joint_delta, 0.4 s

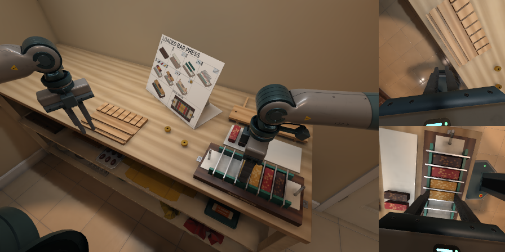R joints 90 27 -94 123 -92 87 16, 469 -68 68, 0 -1 -100, -98 18 0, 80. L joints 127 85 -124 122 -86 91 90, 430 491 125, 0 0 -100, 80 -59 0, 20. Torso joints 697. Base. Camera 132 26 563, 67 20 -72, 29 -96 0

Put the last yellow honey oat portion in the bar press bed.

R499499500500500500500524 B500500500
